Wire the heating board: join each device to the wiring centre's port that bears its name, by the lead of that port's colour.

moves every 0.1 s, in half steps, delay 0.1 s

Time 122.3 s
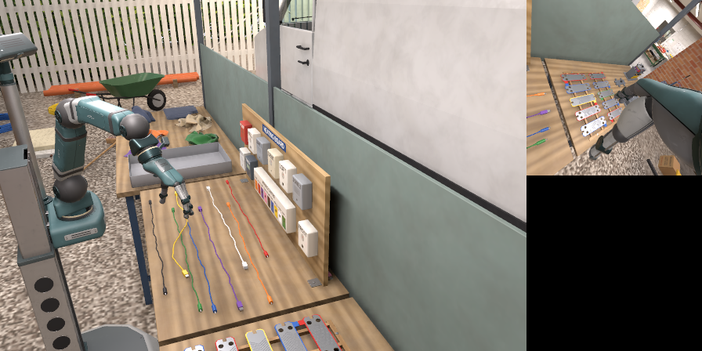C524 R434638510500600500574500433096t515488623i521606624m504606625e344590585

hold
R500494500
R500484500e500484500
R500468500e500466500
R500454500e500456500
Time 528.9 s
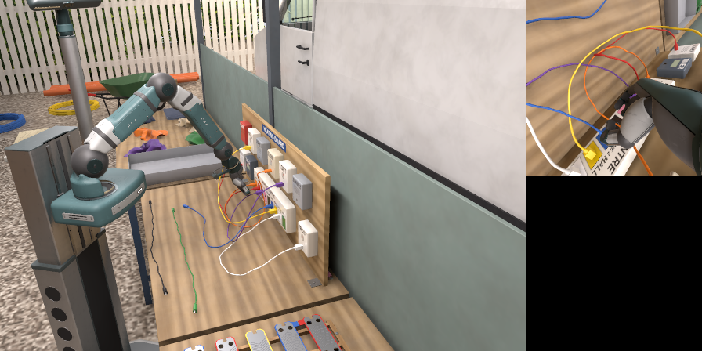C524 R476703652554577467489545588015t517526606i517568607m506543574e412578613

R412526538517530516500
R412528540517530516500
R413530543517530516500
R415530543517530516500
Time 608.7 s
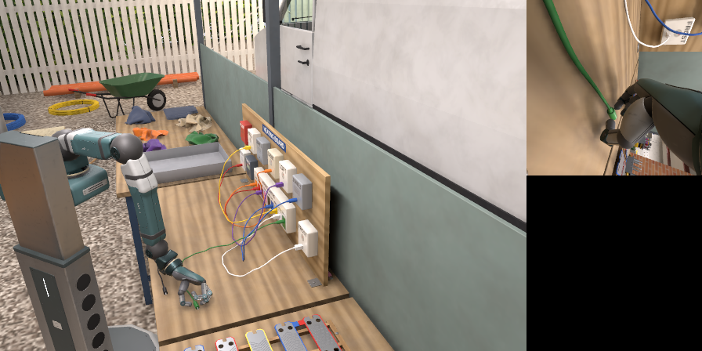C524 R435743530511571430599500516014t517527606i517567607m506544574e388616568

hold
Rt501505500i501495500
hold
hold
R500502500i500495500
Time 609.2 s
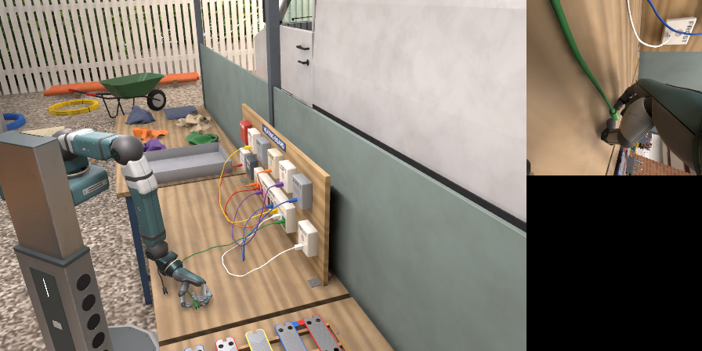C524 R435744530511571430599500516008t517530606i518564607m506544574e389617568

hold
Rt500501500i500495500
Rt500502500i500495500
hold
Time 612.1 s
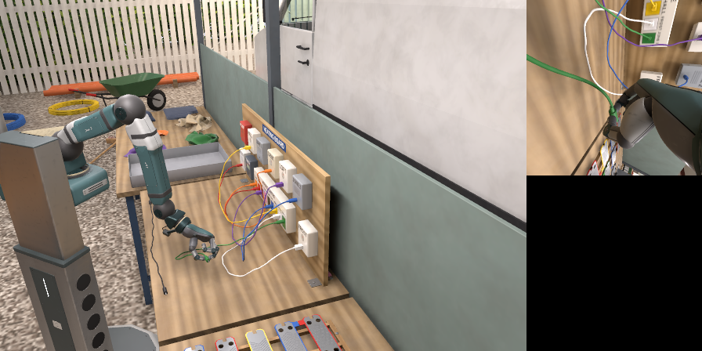C524 R444717562525570433589511544003t518534606i518558608m507545563e390588589

R529468604494468511500t501510495i503488493
R527468604493468513500t500509496i502489494
R527466604492468510500t501510495i501488492
R527466606492468510500t501508496i498490493
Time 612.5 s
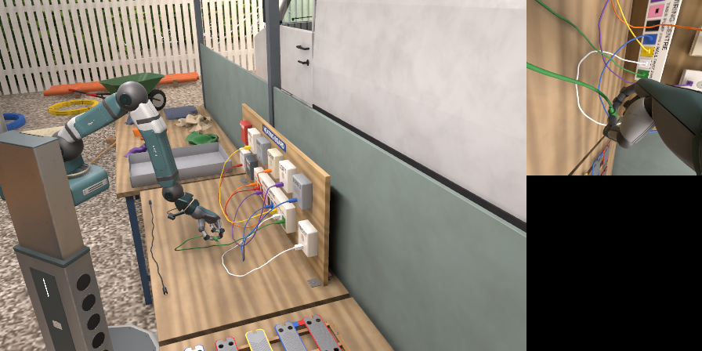C524 R451709586535569436573522564002t517534606i521558608m507545563e388579605

R525466605492468510500t502507497i502491494m500501499
R523466605492468509500t501506497i502492495
R523464605490468508500t501505498i502493496
R523464603490468508500t500504498i500494496
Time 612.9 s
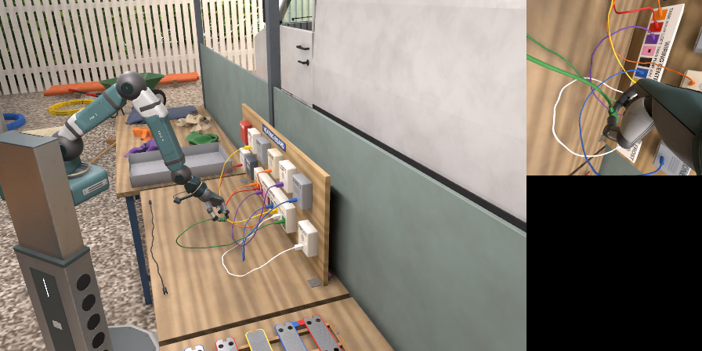C524 R456703605544568441557530576003t518534606i519558608m507545562e386575614

R521464603490468508500t500505498
R521462605491468506500t500506497i501492495
R521462605489468506500t501508496i502491494
R519460604489468506500t501509496i502490494
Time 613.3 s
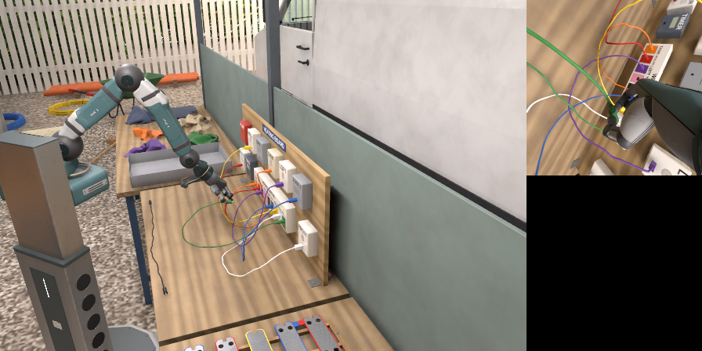C524 R461695627553566447536539585003t518534606i518558608m507546562e382570624

R519460604489468506500t501510495i502489493
R517458602489468504500t501511495i503488492
R517458602489470504500
R517458602489470504500
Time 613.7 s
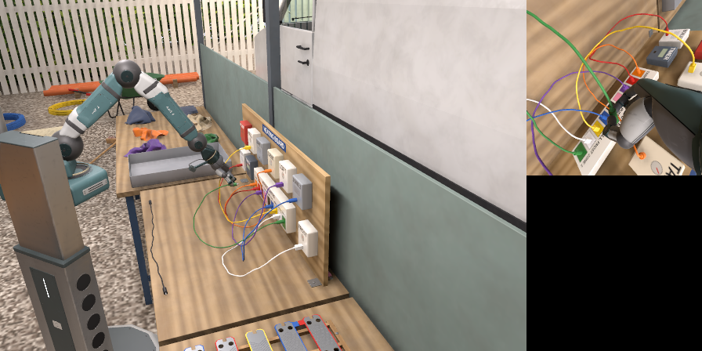C524 R465687648563564455514548587003t518534606i519558608m507546562e378568632

R519458602489470504500
R520458600487470501500
R520456596487470501500
R522458589488472499500
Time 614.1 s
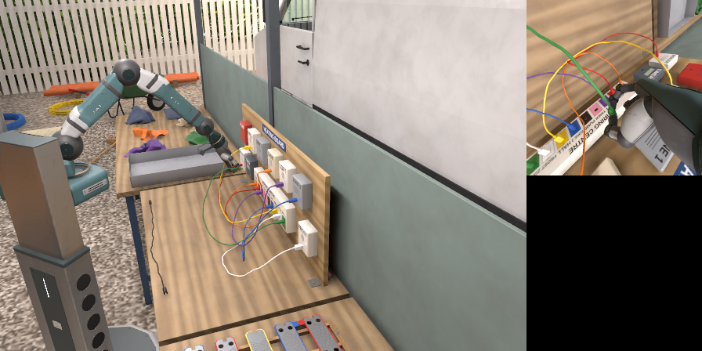C524 R470678669570562465493555583001t517535605i527556608m507546562e376569640

R523464576490474500500
R526474559490480500500t504509496i494489492
R528482543492484498500
R518492522
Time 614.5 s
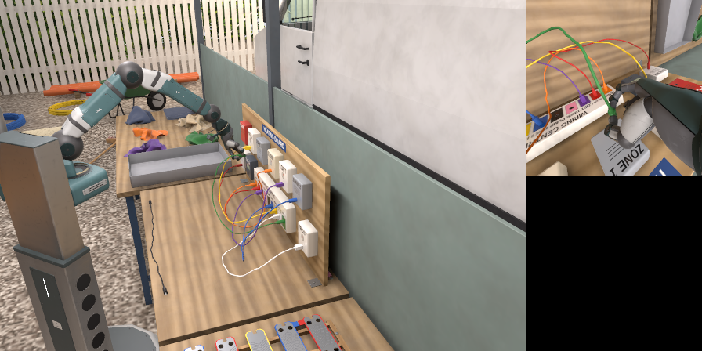C524 R476669687576560474477562575000t517535605i527556607m507546562e378574646

R507496508t504507497
Rt504504499i493494496
Rt503503499i492496497
hold
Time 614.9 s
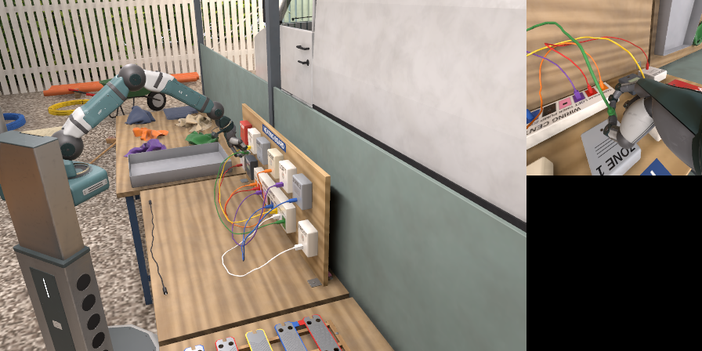C524 R477669689577559475476563574001t518535606i526556608m507546562e378575647

hold
Ri501495497
hold
hold
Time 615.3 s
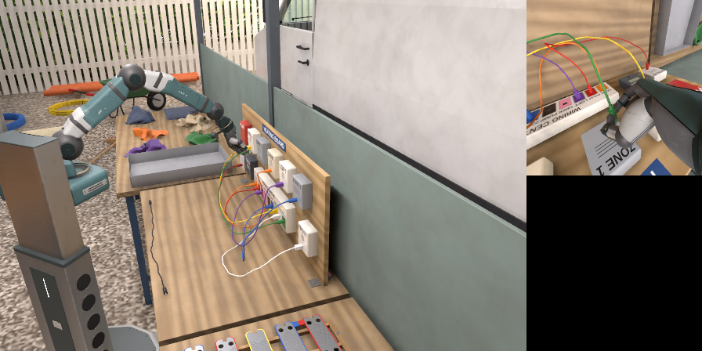C524 R477669689577559475476563574003t520534607i518558608m507546562e378574647

hold
hold
R514510493497502503500
R528520485496504507500
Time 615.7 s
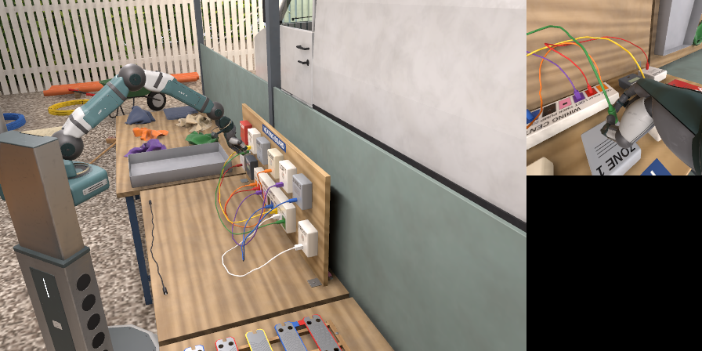C524 R478669688577559475476563574003t520534606i519558608m507546562e379576647

R534524485496504509500
R532520486496504509500t499504498
R527514489496502507500
R522510494497502505500
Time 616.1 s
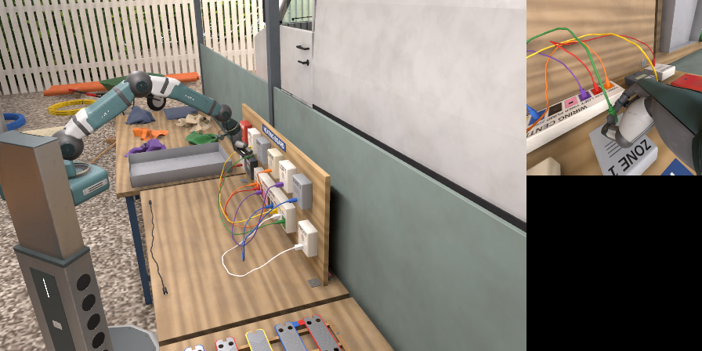C524 R483673686572563471474564573003t520534606i519558608m507546562e384582647

R517508497
R510506500
R506502501
R505500503
